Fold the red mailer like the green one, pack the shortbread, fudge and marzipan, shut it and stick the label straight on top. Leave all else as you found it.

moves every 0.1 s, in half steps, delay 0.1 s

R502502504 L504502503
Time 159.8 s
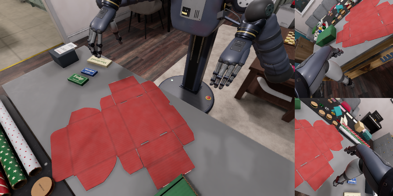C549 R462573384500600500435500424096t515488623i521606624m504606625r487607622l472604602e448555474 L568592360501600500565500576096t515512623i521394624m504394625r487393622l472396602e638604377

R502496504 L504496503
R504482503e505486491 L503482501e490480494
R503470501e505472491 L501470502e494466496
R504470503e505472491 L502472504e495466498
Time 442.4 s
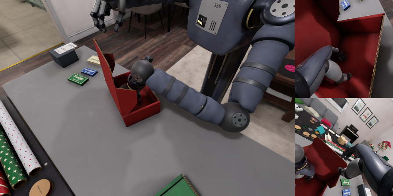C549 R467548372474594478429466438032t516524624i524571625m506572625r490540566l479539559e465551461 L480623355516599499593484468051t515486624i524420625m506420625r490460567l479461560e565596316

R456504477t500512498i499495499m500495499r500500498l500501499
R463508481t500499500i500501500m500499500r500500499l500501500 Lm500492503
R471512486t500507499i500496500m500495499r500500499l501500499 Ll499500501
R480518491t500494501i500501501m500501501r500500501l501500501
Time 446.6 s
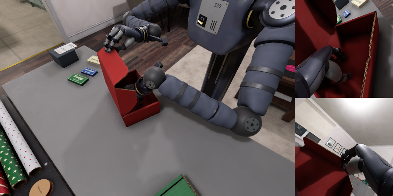C549 R466569372431542441468409473000t516545622i524558626m504556626r490542556l478542551e476585482 L480624355498600501593502463051t515486624i524420625m506420625r490460566l479461560e575600314

R496520495t501510496i499493498m501493497
R501524498506500494500t500499500i501500500m500499500r500499501l500499501
R503530499t500498500i500501500m500501500r500499501
R501532498506500494500t500497500i500502500m499502500
R499530497506500494500t500496500i499503499m499502499
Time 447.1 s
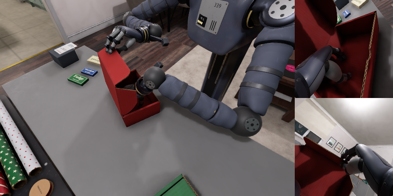C549 R467572372432544441467410471002t516543622i524561627m504559627r490541557l478541552e477586482 L480624355498600501593502463052t515487624i524420625m506420625r490460566l479461560e575600314

R499528497506502494500t500490501i500507499m500507498r500499502l501500502
R497530498506502494500t499485502i500510499m501511498r500498504l501498503
R495530497506500494500t499486502i499508498m502509497r500499508l501498503 Lt498500501
R495530497i499505498m503505497l501498503
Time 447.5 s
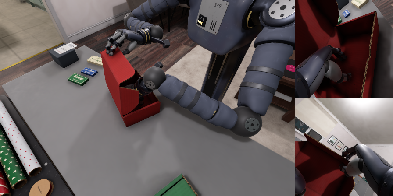C549 R468575373433548443464412469025t515531623i524572626m504571626r490540559l478540554e478587483 L480624355498600501593503463051t515487624i524420625m506420625r490460566l479461560e575600314

R498530496t500495501i499501499r500500506l501499503
R498528496i499498499m502498499r500501506
R496526495i499495500m502494500r500501506 Lt498501500
R499506497508500491500i500493500m501492500r500502505l500500501
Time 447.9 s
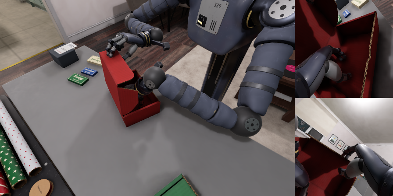C549 R468578373434548443463412469039t515524625i523578624m507578624r490540567l479538558e479589484 L480624355498600501593502463051t515486625i524420625m506420625r490460566l479461560e575600314

R506478501519500479500i500492500m500490500r500501501e474464478
R504458500525500473500i500493500m499490500r500500499l500501501e463444464
R499448497526500471500i500495501m499493500r500500498e463438460
R503442499523500472500i500498501m499498501r500500498l500501501e467438458
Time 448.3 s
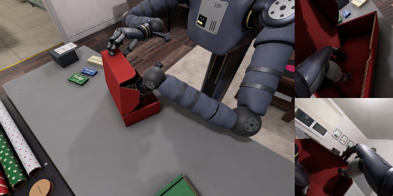C549 R469572374442565450451424458030t515524625i523570625m507568625r490541569l479539559e473579477 L480624355498600501593502463052t516487624i524420625m506420625r490460566l479461560e575600314

R514440504521500475500i500500501m499502501r500500498e471438455 Lt497500500
R528442512518500481500i500501500
R543442518515500483500m500502500
R537460517510500487500
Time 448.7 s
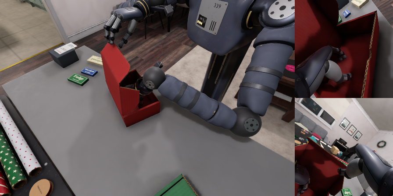C549 R474559377454580461439440448030t515524625i523569626m506569626r490541567l479539560e467566467 L480624355498600501593502463052t516487624i524420625m506420625r490460566l479461560e575600314

R519486507
Rr500500499
hold
Lt497500501
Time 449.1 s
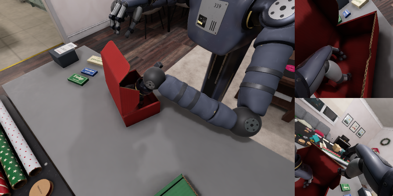C549 R478555379457583463437444446031t515524625i523570626m506570625r490541566l479539560e467564464 L480624355498600501593502463052t515487624i524420625m506420625r490460566l479461560e575600314

hold
Lt496499501
R498504496
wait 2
R500506504504500498500 L505526499t496501500i500499500m500499500
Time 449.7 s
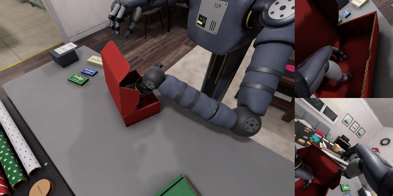C549 R478555378457583463437444446030t515524625i523570626m506570625r490541566l479539560e467564464 L480624355498600501593502463052t515487625i524420625m506420625r490460566l479461560e575600314

R496524539512500488500t500491500i500508500m500508500 L505506503500498500500t496511500i500490500m500491500
R491542576520500477500t500483500i500517500m500517500 L507482508498498496500t496515499i500488500m500489500
R484556595523498472500t500476500i500523500m500523500e517514614 L515452518t498516499i500491500
R483562597523496472500t500480500i500519500m500520500e528512627 L528430523500500500500t502505500
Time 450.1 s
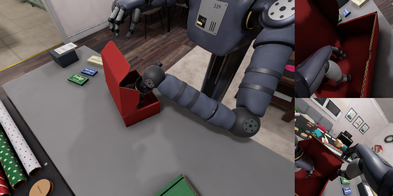C549 R476562389468590472432457441054t515513625i524582626m506582626r490541566l479539560e468566480 L481621355500600500593499464072t511498625i524410626m506411625r490460566l479461560e573599314

R480574586523492476500i500511499e540514630 L537426519t504499500
R473586574522490478500t500495499e550510624 L539428516502498501500
R464596569522488478500i500502500 L545438506501490503500
R455596569521486480500 L551450495501482505500
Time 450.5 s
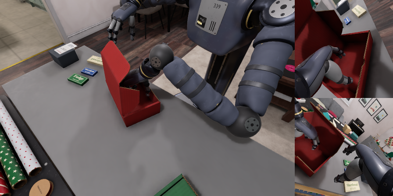C549 R471580408486598488430482431085t515497625i524597625m506597626r490541566l479539560e479567508 L489605359499600500594501465075t515499624i524408626m506409625r490460566l479461560e572595311

R444584569516484484500 L558460480503478511500
R431568566512482488500 L562468465504478514500
R417548563508480493500 L557468445505488515500
R401530563505478496500 L548466429504498516500
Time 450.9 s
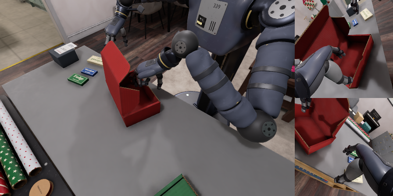C549 R458597423499600499439498421087t515496624i524598626m506598626r490541566l479539560e490561524 L501596353490599502598510480075t515499624i524408626m506409625r490460566l479461560e586594305

R389520563501476498500 L545464420505506519500
R387520564499476502500 L540464419504510521500
R397534558501484503500 L528466424504512521500
R416546546501490503500 L514468432507516520500
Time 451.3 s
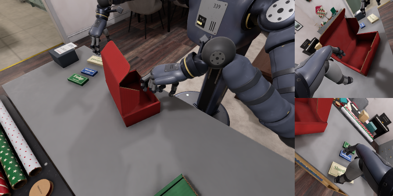C549 R433602437500600500453500412087t515496624i524598626m506598626r490541566l479539560e491561525 L509587336475597506594525476075t515499624i524408626m506409625r490460566l479461560e610587298

R453536526 L495468437508522518500e516496500
R488514509 L481466441510528519500e477510503
L475466448510530519500
L469468454508530518500
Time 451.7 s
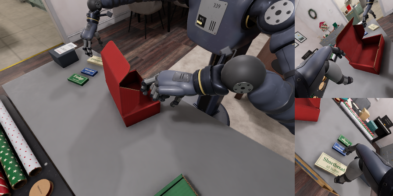C549 R424607441500600500455500411087t515496624i524598626m506598626r490541566l479539560e490563524 L506579323464591518583541462075t515499624i524408626m506409625r490460566l479461560e612587298

L467470458509530517500
R501502503 L468474463507526516500
L481484477503516511500
hold
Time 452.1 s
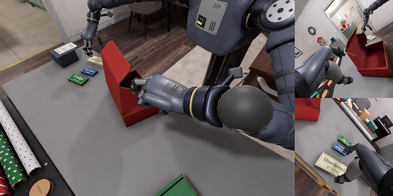C549 R424607441499600500455500411087t515496624i524598626m506598626r490541566l479539560e490563524 L499573314458585531568553449075t515499624i524408626m506409625r490460566l479461560e600588298

L503502502500500500500
L505502503
hold
hold
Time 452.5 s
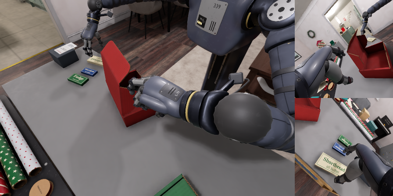C549 R424607441499600500455500411087t515496624i524598626m506598626r490541566l479539560e490563524 L499572314458585532568553449075t515499624i524408626m506409625r490460566l479461560e600588298

R504500505
R506500506
R504500505
hold
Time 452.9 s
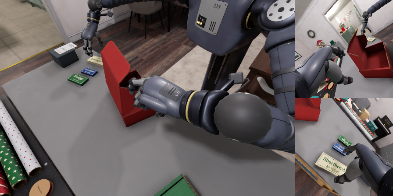C549 R424607442499600500455500411087t515496624i524598626m506598626r490541566l479539560e490562524 L499572314458585532568553449075t515499624i524408626m506409625r490460566l479461560e600588298

hold
R501532503t500506501i500496500m500496500
R500560500
R498568499t500505500i500496500m500496500 L502502501
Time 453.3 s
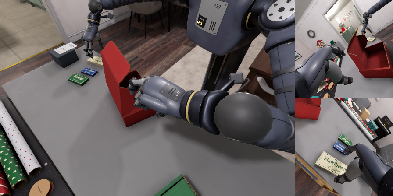C549 R424613441500600500455500411079t515500625i524594626m506595626r490541566l479539560e490564524 L499572314458585532568553449075t515499624i524408626m506409625r490460566l479461560e600588298

R497560501500498500500t500503500i500496500m500495500
R502550501t500502500i500496500m500495500
R503540502t500503500i500496500m500495500
R502524504i500496500m500495500
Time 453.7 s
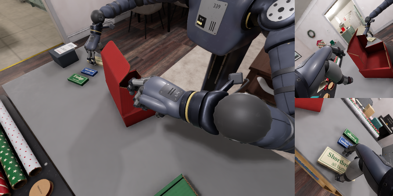C549 R424624441500600500456500410071t515503625i524590626m506589626r490541566l479539560e490568522 L499572314458585532568553449075t515499624i524408626m506409625r490460566l479461560e600588298

Rt500503500i500496500m500495500
Rt500503500i500496500m500495500
Rt500503500i500496500m500495500
Rt500503500i500496500m500495500
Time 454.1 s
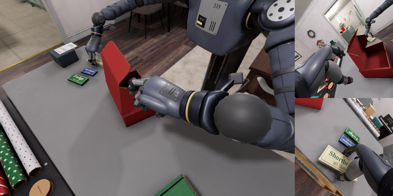C549 R424625441500600500456500410062t515507625i523585626m506583626r490541566l479539560e490569522 L499572314458585532568553449075t515499624i524408626m506409625r490460566l479461560e600588298

Rt500503500i500496500m500495500
Rt500503500i500495500m500495500
Rt500503500i500495500m500495500
Rt500499500i500495500m500500499
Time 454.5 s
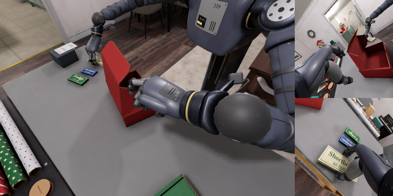C549 R424625441500600500456500410056t515509625i524580626m506580626r490541566l479539560e490569522 L499572314458585532568553449075t515499624i524408626m506409625r490460566l479461560e600588298

Rt500503499i500499499m500498499
Rt500511499i500497499m500495499r500500498l500500498
Rt501519498i499494499m500492498r500500497
R502496501i499493499m500492498l501500497
R502480501t501518498i499490499m500489498r500500497
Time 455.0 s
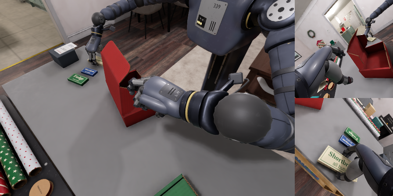C549 R424625441500600500456500410053t515511624i523579625m506579625r490541564l479539558e490569522 L499572314458585532568553449075t515499624i524408626m506409625r490460566l479461560e600588298

R503458502t501518498r500500497l501501498e485492486
R503432502l500500498
R506412501r500500497l500500498
R520416493500504500500
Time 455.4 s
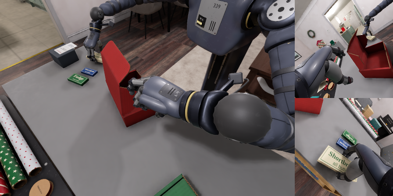C549 R424614441500600500456500410052t515511624i523578625m507578625r491540561l479540555e490563523 L499572314458585532568553449075t515499624i524408626m506409625r490460566l479461560e600588298

R539430485500508500500r499500497l500501498
R565454471500512500500
R589474459500514500500
R605486450500518500500r500501498l500501498
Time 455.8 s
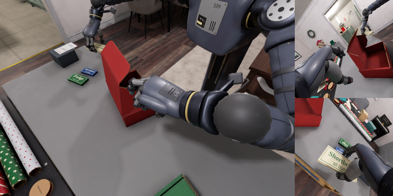C549 R434601436500600500450500413052t515511624i523578625m507578625r490540558l479540553e491559526 L499573314458585532568553449075t515499624i524408626m506409625r490460566l479461560e600588298

R611492444498520499500
R608494438498522499500
R600496431498524499500i500492499r500502499
R590496421500526500500
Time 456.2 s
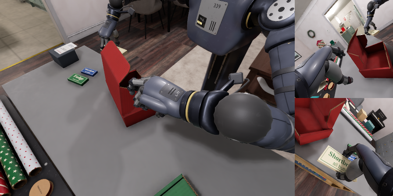C549 R458598423499600500437500422052t515511624i523578625m507578625r490541556l478541551e487564521 L499572314458585532568553449075t515499624i524408626m506409625r490460566l479461560e600588298

R580500410501528498500
R570500400501530498500
R565502392500532500500e449556317
R562504390500532500500e466534316
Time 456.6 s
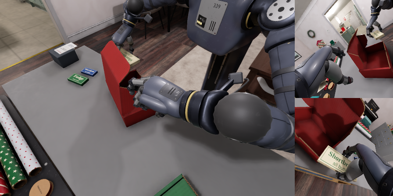C549 R474598402500600500422500438052t515511624i524578625m507578625r490543556l478541551e475579487 L499572314458585532568553449075t515499624i524408626m506409625r490460566l479461560e600588298

R556504392500528500500e477502334
R537506397500520500500e481466366
R516510401500512500500e486448397
R502512406e497464417
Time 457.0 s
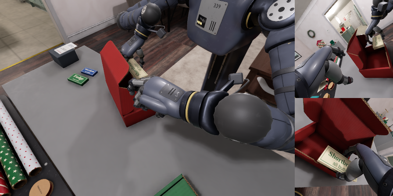C549 R483599378499600500412500453052t515511624i524578625m507578625r490543556l478541551e470574456 L499573314458585532568553449075t515499624i524408626m506409625r490460566l479461560e601588298

R496510416e507486432
R497508450498500499500e508498463
hold
hold
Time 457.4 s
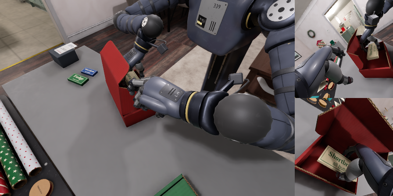C549 R482601363500600500411500455052t515511624i524578625m507578625r490543556l478541551e472572447 L499573313458585532568553449075t515499624i524408626m506409625r490460566l479461560e601587298

R501500505
hold
hold
R497530498
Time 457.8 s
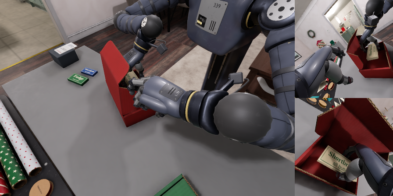C549 R482601364500600500411500455052t515511624i524578625m507578625r490543556l478541551e472572447 L499573314458585532568553449075t515499624i524408626m506409625r490460566l479461560e601588298

R490558494
R488570493
R488568493
R491560495
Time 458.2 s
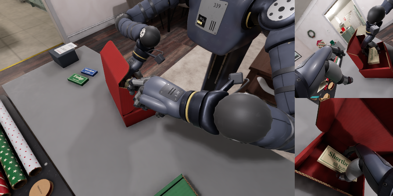C549 R480613362500600500411500454052t515511624i524578625m507578625r490543556l478541551e474578449 L499573314458585532568553449075t515499624i524408626m506409625r490460566l479461560e601588298

R494550499e505516503
R496538500e504510500
R500528500e505510499
R502516501e504506498
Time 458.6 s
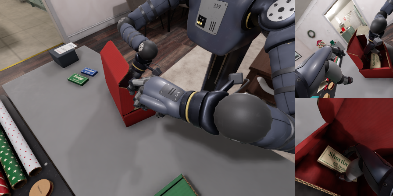C549 R478623361500600500411500454052t515511624i524578625m507578625r490543556l478541551e475582450 L499572314458585532568553449075t515499624i524408626m506409625r490460566l479461560e600588298

R503506502
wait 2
Rt501514499i499494500m499492498
Rt500505500i500498500m500497500
Rt500499500i500501500m500501500
R502502501500502500500t500498500i500502500m500502500
Rt500497500i500503500m500503500
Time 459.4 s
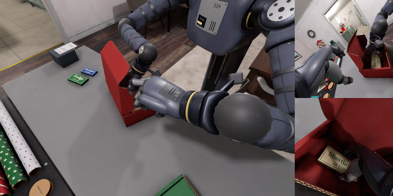C549 R478625361500600500411500455055t515509624i524579625m507579625r490543556l478541551e475582450 L499572314458585532568553449075t515499624i524408626m506409625r490460566l479461560e600588298

Rt500496500i500504500m500504500
Rt500490500i500512500m500515500r500498504l500500503
Rt500494500m500516500r500499504l500499503
Rm500515499r500498507l501498506
